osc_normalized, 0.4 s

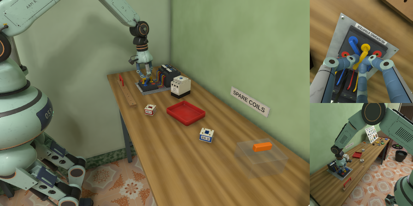R 530 207 58, 7 -5 -100, -18 98 -6, 2, tips 0 -12 145, 5 6 144, -5 6 143. Base. Camera 428 -759 462, 12 85 -51, 98 -17 -5

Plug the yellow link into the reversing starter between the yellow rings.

[0.000, -0.002, 0.021, 0.000, 0.000, 0.000, 0.55, 0.000, 0.000, 0.000, 0.000, 0.000, 0.000, 0.000, 0.000, 0.000, 0.000, 0.000, 0.000]
